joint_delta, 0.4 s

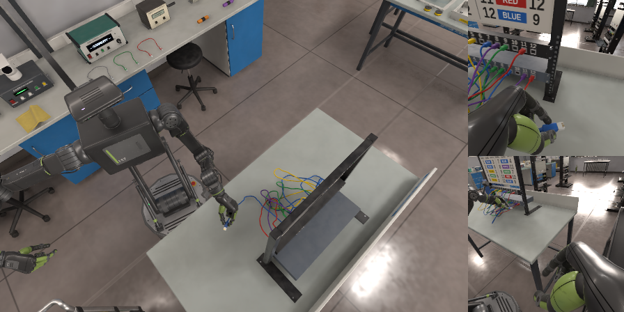R joints -44 83 55 90 -45 88 160, 333 -417 290, -34 54 -77, 85 53 0, 14, tips 15 26 124, 15 68 126, 7 43 74, -10 41 65, -22 39 60. L joints 13 15 0 122 6 -83 68, 526 251 164, 49 -43 -76, -66 -75 0, 2, tips 14 -35 124, 16 -58 125, 7 -45 63, -10 -43 56, -22 -42 51. Torso joints 447. Base. Camera 856 199 1322, -47 18 -87, 45 89 -6

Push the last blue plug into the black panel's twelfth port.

R500500500501500500500501t500500500i500500500m500500500l500500500 L551481478476350429612498t503482494i503517493m500500500r500499499l500500500 B500500500
